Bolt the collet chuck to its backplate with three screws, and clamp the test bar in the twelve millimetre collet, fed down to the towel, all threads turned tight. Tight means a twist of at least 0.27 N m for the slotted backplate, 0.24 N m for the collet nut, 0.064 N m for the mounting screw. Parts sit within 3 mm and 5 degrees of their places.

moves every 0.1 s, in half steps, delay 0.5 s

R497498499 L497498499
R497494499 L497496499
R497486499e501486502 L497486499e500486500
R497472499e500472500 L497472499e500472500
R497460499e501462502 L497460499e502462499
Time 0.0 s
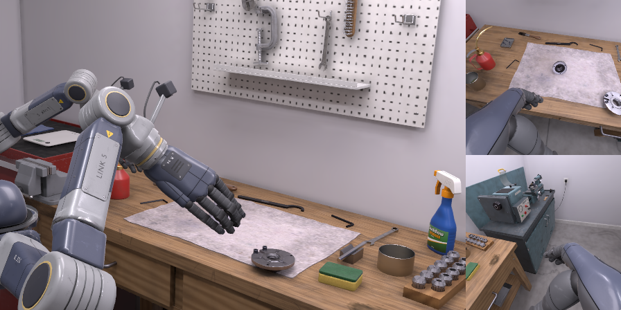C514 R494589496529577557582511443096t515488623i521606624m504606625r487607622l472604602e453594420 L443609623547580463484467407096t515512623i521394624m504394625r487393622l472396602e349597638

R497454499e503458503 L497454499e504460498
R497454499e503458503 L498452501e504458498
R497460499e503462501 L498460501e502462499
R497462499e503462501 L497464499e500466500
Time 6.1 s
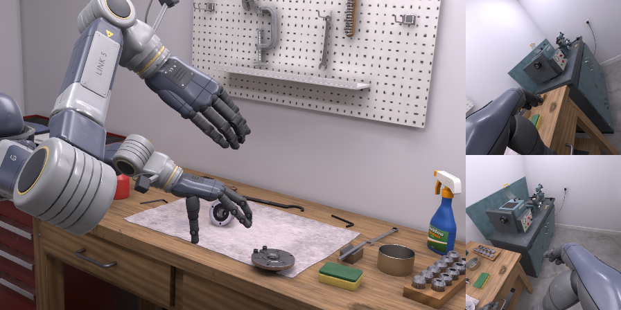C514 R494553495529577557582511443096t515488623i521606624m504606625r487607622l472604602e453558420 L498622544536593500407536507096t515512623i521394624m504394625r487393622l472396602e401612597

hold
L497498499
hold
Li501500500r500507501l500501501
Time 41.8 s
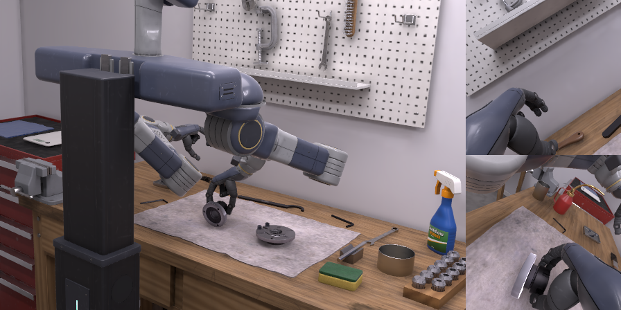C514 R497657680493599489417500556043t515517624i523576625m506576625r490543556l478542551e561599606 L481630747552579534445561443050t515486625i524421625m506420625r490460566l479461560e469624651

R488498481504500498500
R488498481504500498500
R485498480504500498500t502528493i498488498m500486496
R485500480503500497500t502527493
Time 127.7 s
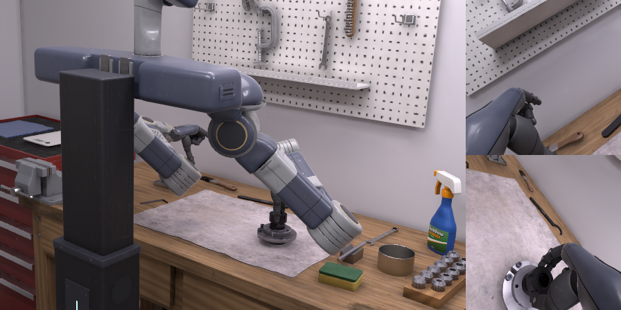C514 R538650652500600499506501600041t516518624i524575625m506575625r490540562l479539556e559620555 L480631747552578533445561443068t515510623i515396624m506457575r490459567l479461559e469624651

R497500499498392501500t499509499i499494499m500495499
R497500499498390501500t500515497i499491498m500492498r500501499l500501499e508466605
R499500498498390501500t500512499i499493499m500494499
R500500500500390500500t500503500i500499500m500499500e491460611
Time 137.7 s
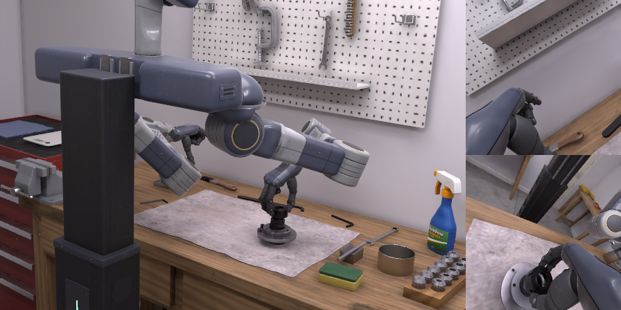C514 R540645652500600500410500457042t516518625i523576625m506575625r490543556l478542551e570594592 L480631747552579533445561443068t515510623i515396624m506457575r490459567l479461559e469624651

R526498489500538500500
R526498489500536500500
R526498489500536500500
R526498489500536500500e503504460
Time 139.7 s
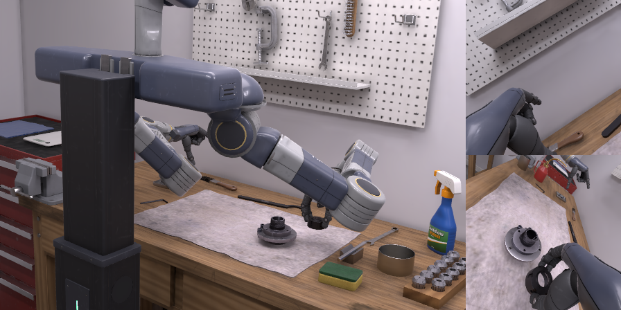C514 R565651644499600499439500579043t515518624i524576625m506575626r490543556l478542551e569605551 L480631747552579533445561443068t515510623i515396624m506457575r490459567l479461559e469624651

R501528497502522499500e487514490
R499526498501512497500e490514497
R499520498499504498500
R499514498500502500500
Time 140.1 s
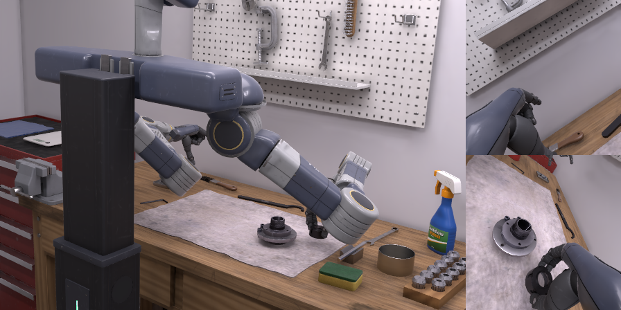C514 R567657644499600500463500593043t515518624i524576625m506575626r490543556l478542551e565610546 L480631747552579533445561443068t515510623i515396624m506457575r490459567l479461559e469624651

R497508499
hold
hold
hold
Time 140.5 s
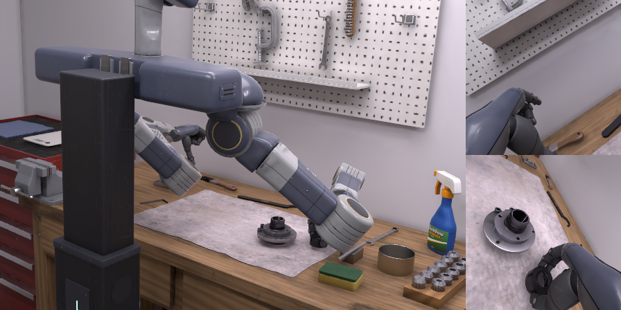C514 R567664643500600500477500597042t515518624i524576625m506575626r490543556l478542551e561613543 L480631747552579533445561443068t515510623i515396624m506457575r490459567l479461559e469624651

hold
Rt502515498i499492499m500493498
Rt501505500i499497500m500498500
Rt500499500i500501500m500501500
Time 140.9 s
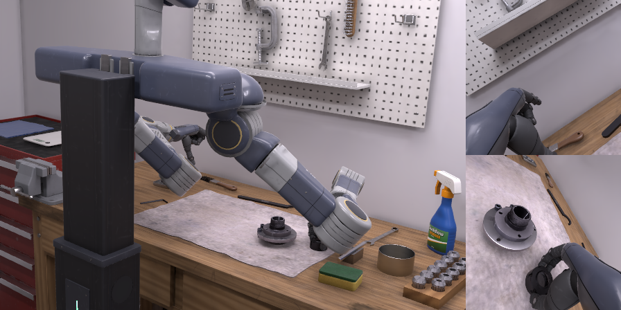C514 R567665643499600500477500597042t515518624i524576625m506575626r490543556l478542551e561614543 L480631747552579533445561443068t515510623i515396624m506457575r490459567l479461559e469624651

Rt500498500i500502500m500502500
Rt500497500i500503500m500503500
Rt500497500i500504500m500504500
Rt500495500i500505500m500507500r500500503l501498502
Rr500499504l500499503
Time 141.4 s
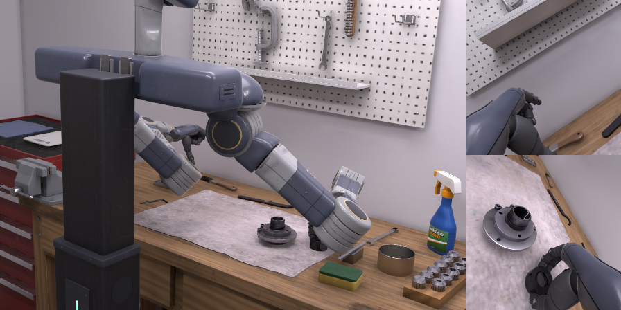C514 R567665643499600500477500597044t515516625i524576626m506575626r490543556l478542551e561614543 L480631747552579533445561443068t515510623i515396624m506457575r490459567l479461559e469624651

Rt500498500r500498507l501498506
Rr500499504
Rr500501503l500500503
Rr500500502l500500502
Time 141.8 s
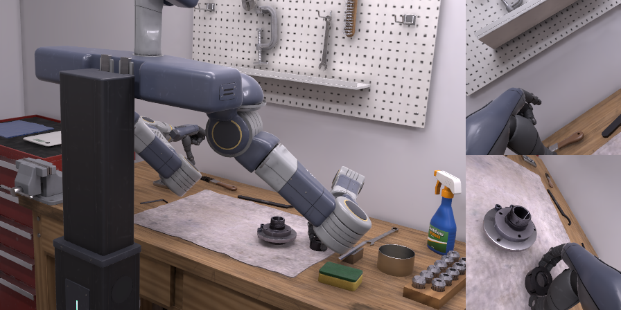C514 R567665643499600500477500597052t515513625i524580626m506579626r490543556l478542551e561614543 L480631747552579533445561443068t515510623i515396624m506457575r490459567l479461559e469624651

Rr500500502
R498496501
R498492501r500499501l500500501
R497474499r500499501
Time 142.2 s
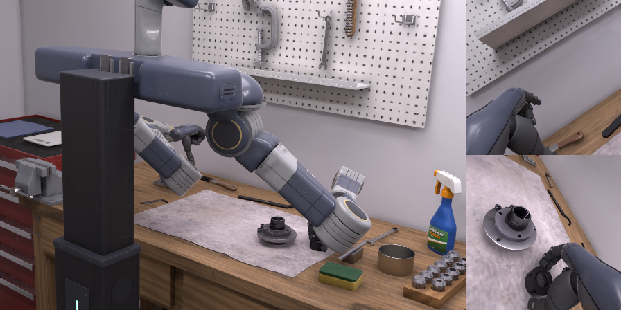C514 R567665643499600500477500597058t515510625i524583625m506584626r490541564l478540558e561614543 L480631747552579533445561443068t515510623i515396624m506457575r490459567l479461559e469624651

R496454500
R494432500
R488416503m500499500e526460505
R471422508
R451440513
R428462520
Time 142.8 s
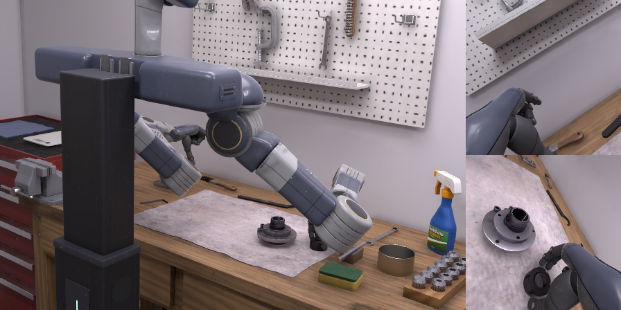C514 R567663643499600500477500597058t515510625i524583625m506584626r490541565l478539559e561613543 L480631747552579533445561443068t515510623i515396624m506457575r490459567l479461559e469624651

R414478526
R411488525e514498540
R418492522e512496540
R440494516
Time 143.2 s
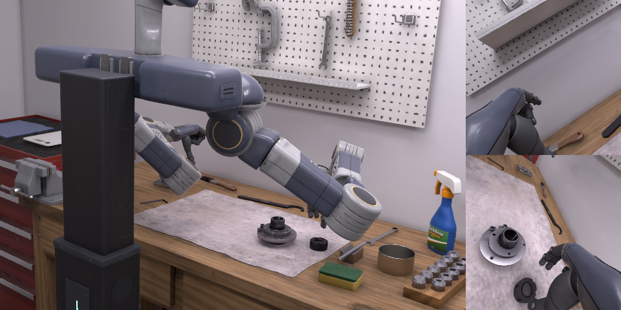C514 R564647644500600500477500597058t515510625i524583625m506583626r490540566l478539559e566606543 L480630747552579533445561443068t515510623i515396624m506457575r490459567l479461559e469624651

R463496509
R482498503
hold
hold
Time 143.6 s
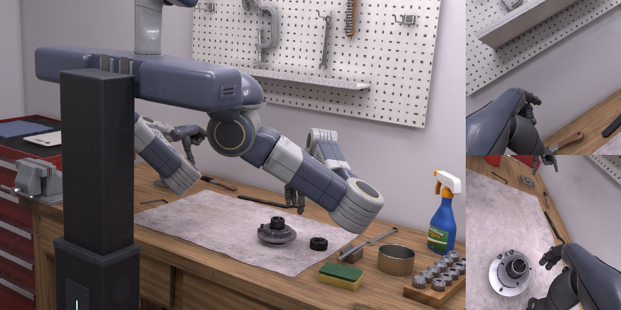C514 R547641650500600500477500597058t515510625i524583625m506583626r490540566l478539559e569605550 L480631747552579533445561443068t515510623i515396624m506457575r490459567l479461559e469624651

hold
hold
hold
hold
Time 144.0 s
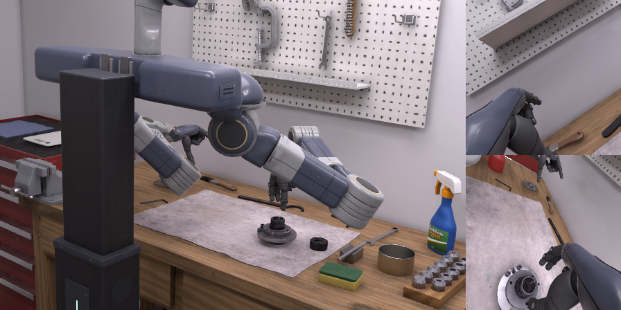C514 R538640652500600500477500597058t515510625i524583625m506583626r490540566l478539559e569605555 L480631747552579533445561443068t515510623i515396624m506457575r490459567l479461559e469624651

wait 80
R497512499500470500500t500504500i500495500m500495500
R497526499499440498500
R498528501499430498500t500504500i500495500m500495500
R498524501500434500500t500500499i500499500m500499500
R498514501503460501500t500508499i499496500m500495499l501500499
Rt500502500i500499500m500500499l501500500
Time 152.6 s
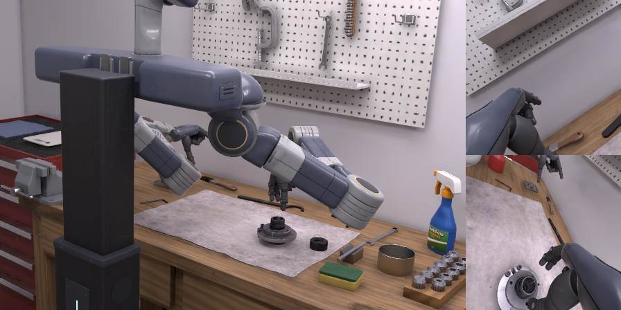C514 R538641652500600500474500597058t515510625i524583625m506583626r490540566l478539559e569605555 L480631747552579533445561443068t515510623i515396624m506457575r490459567l479461559e469624651

R497498497500498500500t500507500i500497500m500497499
Rt500499500i500502500m500502500
Rt500498500
R499502498i500502500
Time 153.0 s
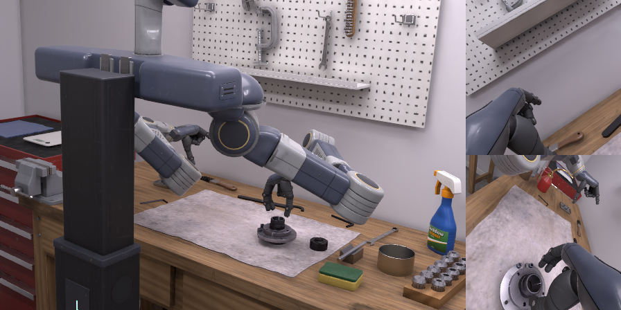C514 R538646652500600500432500574048t515514624i524578626m506578626r490540566l478539559e570604560 L480631747552579533445561443068t515510623i515396624m506457575r490459567l479461559e469624651

R499508498
R497514499
R497520497
R497522497499500498500
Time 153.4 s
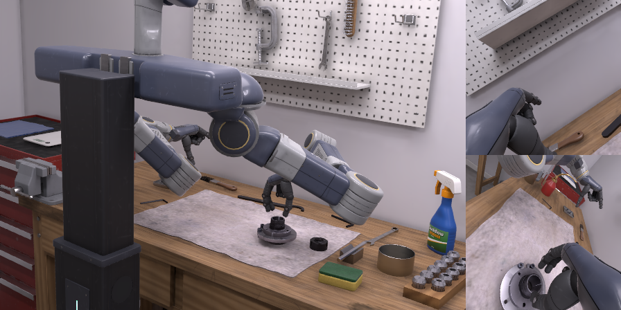C514 R538647652500600500430500572044t515518624i523577626m506577625r490540566l479539559e570605560 L480631747552578533445561443068t515510623i515396624m506457575r490459567l479461559e469624651

R498522496e500502500
R499518498t500505500i500495500m500495500
R499508498
R497502499t500505500i500495500m500495500
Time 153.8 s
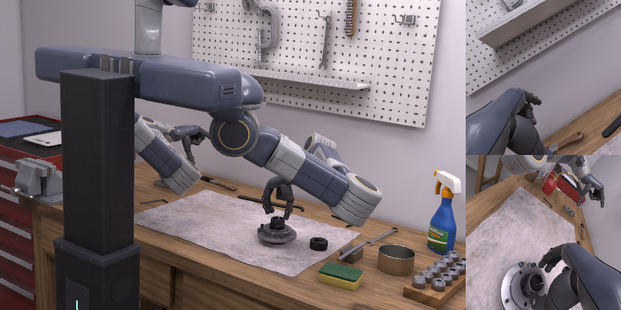C514 R538649652500600500430500572046t515516624i524577626m506577625r490540566l479539559e570606560 L480631747552579533445561443068t515510623i515396624m506457575r490459567l479461559e469624651

R497500499t500504500i500495500m500495500
Rt499500500m501499500
Rt501514497i499493498m500494498r500500499l500500499
Rt502529491i499487496m500488495r500500497l500500497
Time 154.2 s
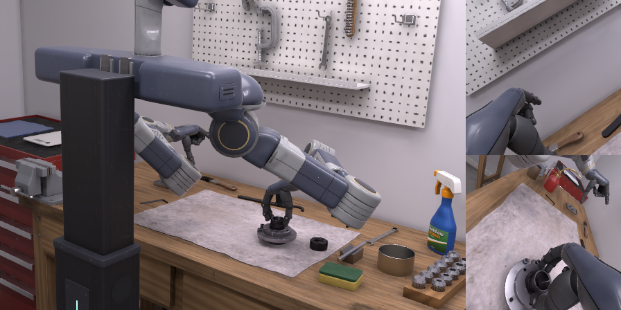C514 R538654652500600499430501572038t515520624i524574626m506573625r490540566l479539559e569607559 L480631747552579533445561443068t515510623i515396624m506457575r490459567l479461559e469624651

Rt504537486i498483494m499483493
Rt503531489i498485496m499485495r500500497l501500497
Rt502524493i498488497m500488496r500500497
Rt502522494i498489498m500489497l501501498
Rt501519495i499490498m500490497r500500497l500500498
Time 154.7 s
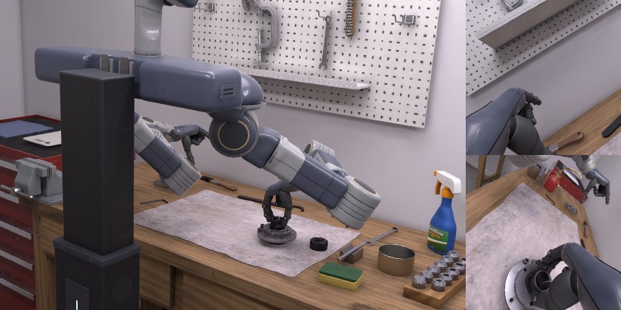C514 R538654652500600500430501572033t515522624i524570625m506571625r490540565l479539559e569607559 L480631747552579533445561443068t515510623i515396624m506457575r490459567l479461559e469624651

Rt501516496i499491498m500491498l500500498
Rt501514497i499492498m500492498r500501497l500500498
Rt501513497i499493498m500493498l500501498
hold
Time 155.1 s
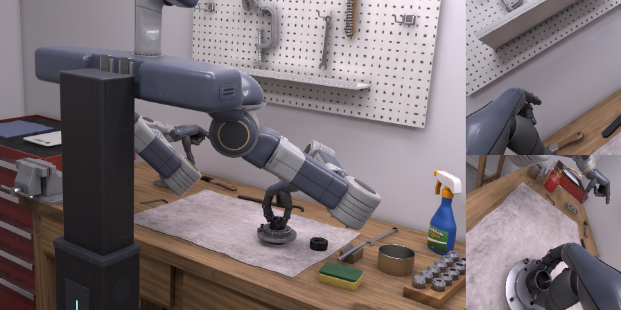C514 R538654652500600500430501572031t515524624i524570625m506571625r490540561l479539555e569607559 L480631747552579533445561443068t515510623i515396624m506457575r490459567l479461559e469624651

Ri499494499r500501499l500501499
Rt501515497i499493499l500501499
R497500499500512500500t501517496i499492498m500492497r499501499
R497500499500544500500r499501499
